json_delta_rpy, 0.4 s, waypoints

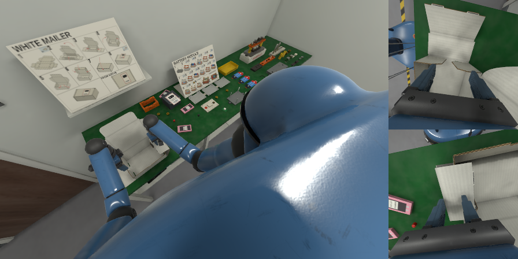R 507 -100 89, 2 2 -100, -1 100 2, 40. L 515 146 106, -3 0 -100, 100 1 -3, 80. Base. Camera 81 -42 852, 39 -32 -86, -63 -77 0

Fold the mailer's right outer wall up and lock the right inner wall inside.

{"right": {"position": {"x": -1.7, "y": -2.2, "z": -8.3}, "rotation": {"roll": -0.9, "pitch": 0.3, "yaw": -0.1}}, "left": {"position": {"x": 2.7, "y": 0.3, "z": -14.4}, "rotation": {"roll": 0.0, "pitch": 0.0, "yaw": 0.2}}}
